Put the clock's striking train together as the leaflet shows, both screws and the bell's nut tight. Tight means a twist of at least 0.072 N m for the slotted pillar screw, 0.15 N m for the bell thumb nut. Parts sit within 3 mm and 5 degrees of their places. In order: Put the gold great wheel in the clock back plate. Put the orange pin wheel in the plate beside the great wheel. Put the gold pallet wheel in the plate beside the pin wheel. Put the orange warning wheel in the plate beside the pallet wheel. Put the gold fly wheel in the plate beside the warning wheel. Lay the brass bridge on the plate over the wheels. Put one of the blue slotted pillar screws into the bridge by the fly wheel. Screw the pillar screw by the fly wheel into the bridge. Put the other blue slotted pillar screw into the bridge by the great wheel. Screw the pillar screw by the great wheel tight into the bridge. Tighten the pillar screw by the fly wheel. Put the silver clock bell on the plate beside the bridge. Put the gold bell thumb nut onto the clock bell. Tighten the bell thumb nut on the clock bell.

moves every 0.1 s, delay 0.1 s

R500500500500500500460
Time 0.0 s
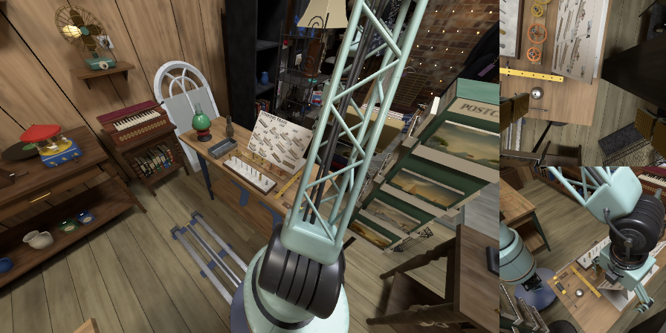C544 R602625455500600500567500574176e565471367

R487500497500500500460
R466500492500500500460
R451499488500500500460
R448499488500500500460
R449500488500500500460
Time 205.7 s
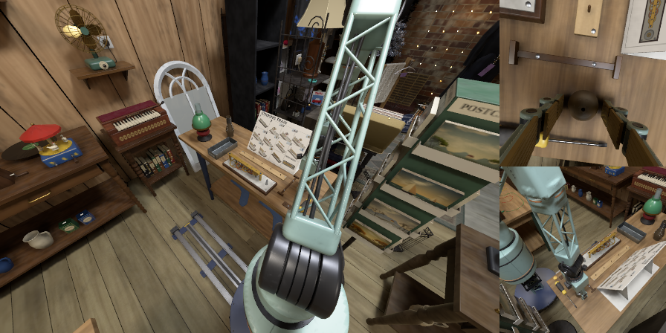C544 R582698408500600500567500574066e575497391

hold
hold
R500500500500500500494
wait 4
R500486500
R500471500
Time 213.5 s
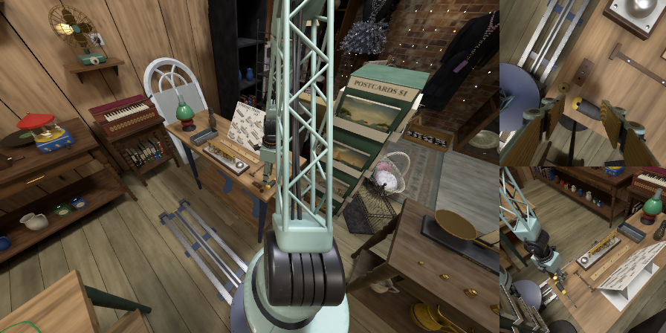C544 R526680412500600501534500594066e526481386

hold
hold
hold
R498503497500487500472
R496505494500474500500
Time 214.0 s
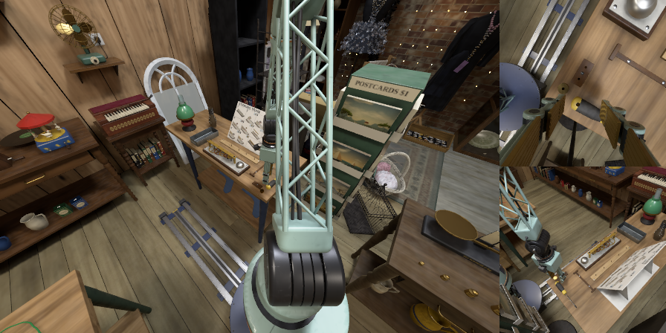C544 R526680412500600500532500595066e526481386

R494506492500468500500
R495506492500468500500
R495506492500468500500
R495506493500469500500
R494506493500469500500
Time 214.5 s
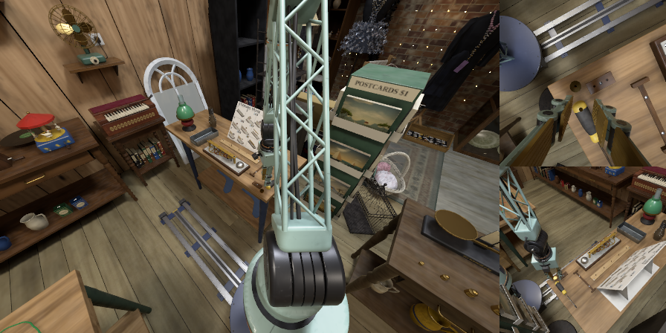C544 R523684408500600500473500596038e524482388

R495506492500469500500
R495506492500469500500
R495505493500469500500
R495506493499469500500
R495506492499469500500
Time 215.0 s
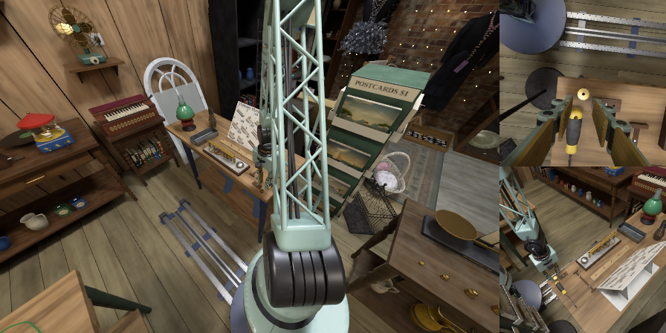C544 R520687404500600500424500565038e521485390

R495506492500471500500
R496506493500474501500
R497505494500481500500
R499503497500491500500
hold
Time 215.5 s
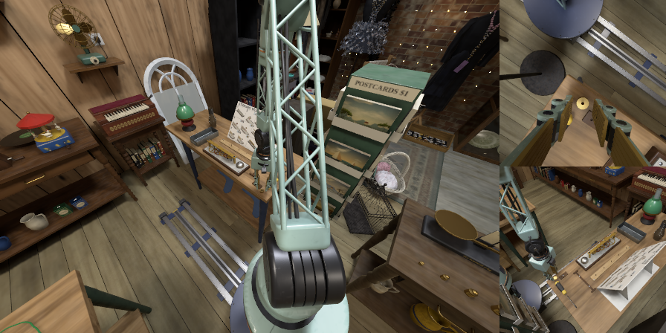C544 R518689401499600500403500524038e519487392

hold
hold
hold
R500507500500500500500
R499513500
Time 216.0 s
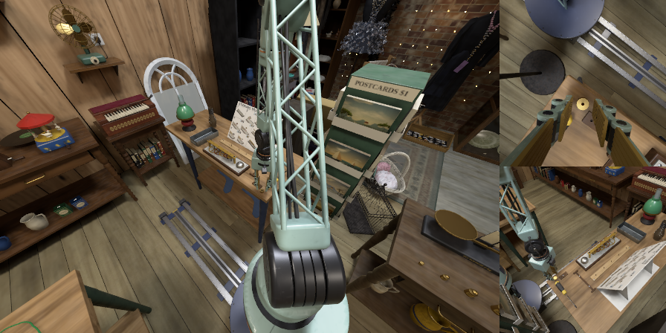C544 R518689401499600500403499524038e519487392

R500516501
R500513499
R500511500
R500510500
R500506500
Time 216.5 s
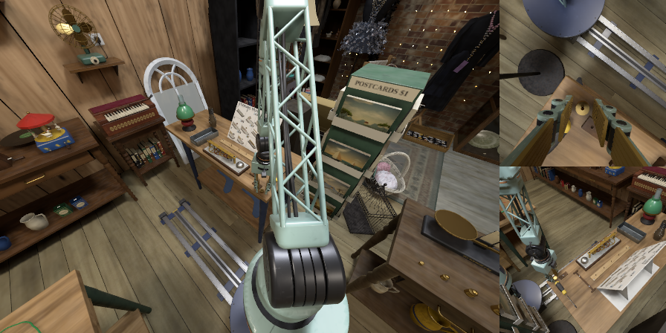C544 R518697401499600499403499524038e519494398

hold
hold
hold
hold
hold
hold
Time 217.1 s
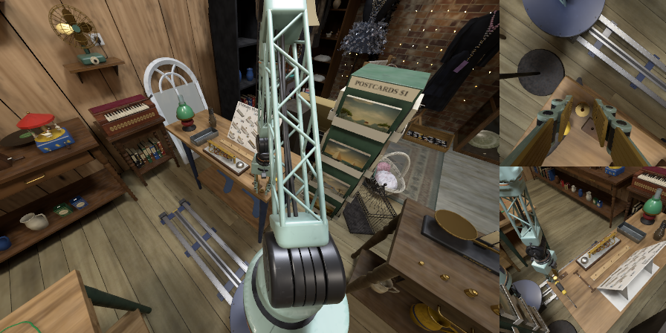C544 R518698401499600500403499524038e519495400

R499500501
hold
R500500500
hold
hold
R500500500500500500462
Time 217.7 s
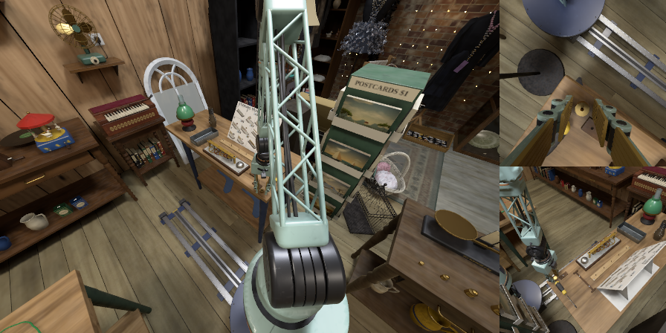C544 R518698401499600500403499524038e519495400

hold
hold
hold
hold
hold
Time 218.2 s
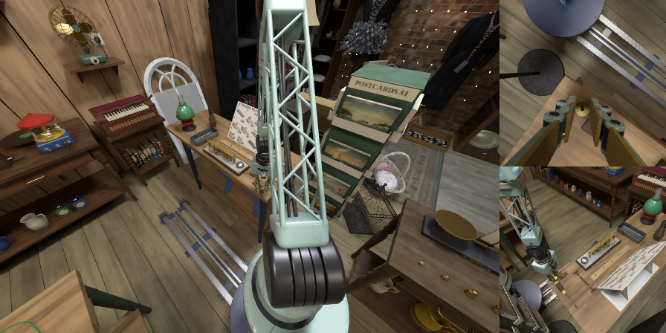C544 R518698401499600500403499524024e519495400

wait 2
R500491500
R500482500
R500478499
R500483500
R500487500
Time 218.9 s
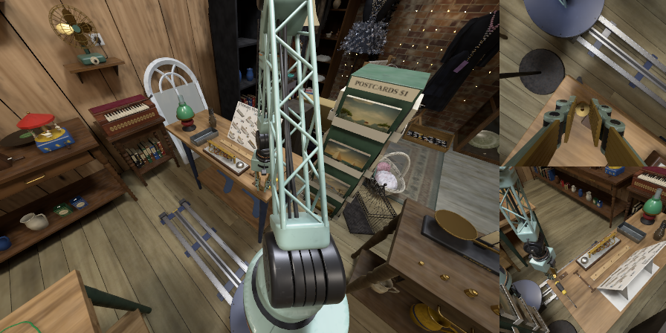C544 R518691401499600500403499524024e519489394

R500492500
R500496501
R500499500
hold
hold
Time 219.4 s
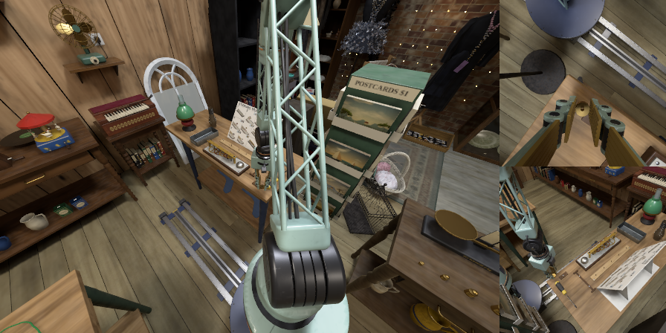C544 R518688401500600500403500524024e519485391

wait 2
R501498502500501500500
R500495503
R499494503
R498494503501500500500
R498494503
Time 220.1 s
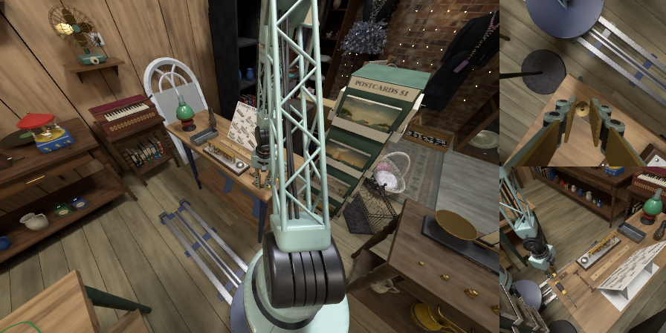C544 R518686402500600500403500525024e519484389

R498495503500501500500
R498495503
R499495503
R499494503
R497491507501501500500
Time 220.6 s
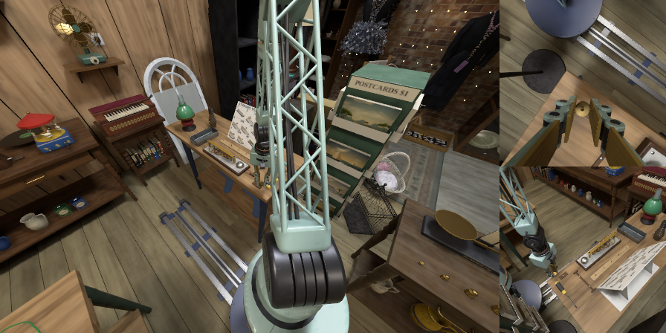C544 R517683403501600500403501526024e518482387

R490483518
R483477529500501499500
R477479536499500499500
R474488539499498500500
R473493540501497501500
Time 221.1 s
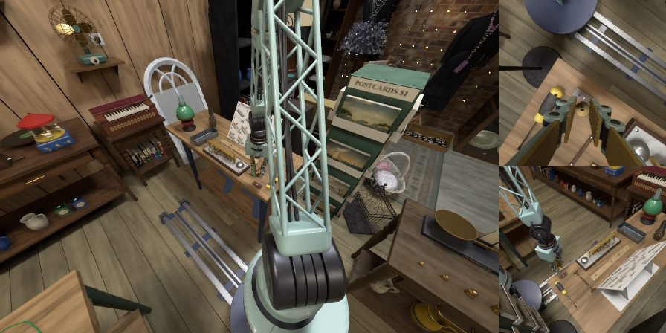C544 R511674414502600500404502527024e513477381

R472496541502496502500
R471498540502496502500
R471500540502496502500
R470500539502496502500
R470502535502496502500
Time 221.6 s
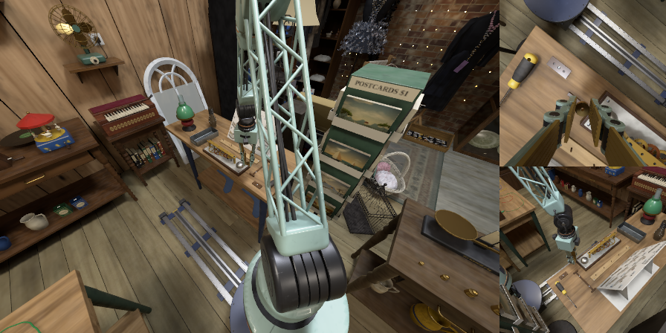C544 R496672436501600499402501521024e505482385

R473507529501497501500
R480511520501498501500
R490514510
R497512502
R501507499
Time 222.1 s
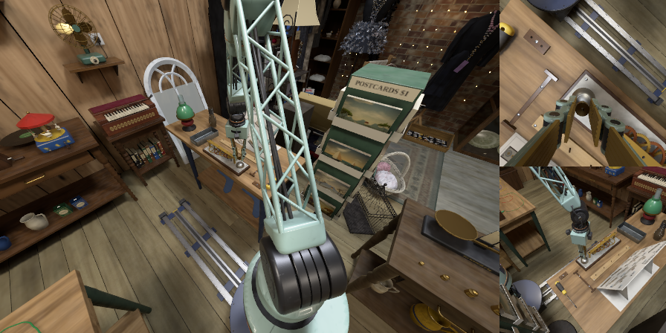C544 R484676449501600499401501516024e498490392

hold
hold
hold
R499501500
R499502499
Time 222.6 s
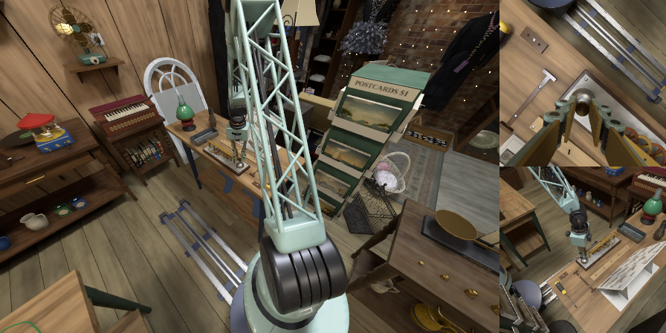C544 R484678449500600500401500516024e498490392

R499503499
R499504499
R499505500
R500505500
R500504500
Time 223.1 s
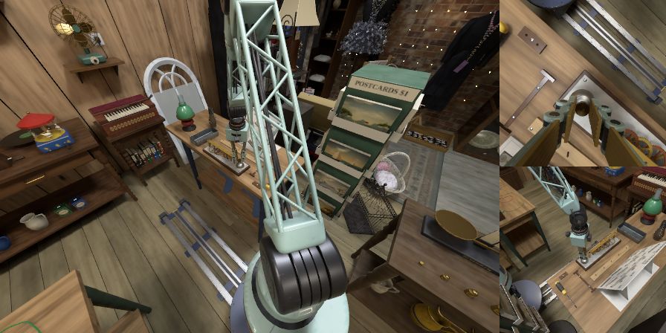C544 R483680449500600500401500516024e497492393

R500504500
R500505500
R500505500
R500505500
R500505500
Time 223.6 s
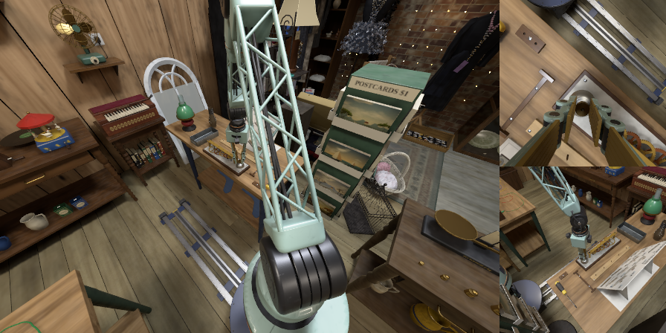C544 R483682449500600500401500516025e497493395

R500500500
hold
hold
hold
hold
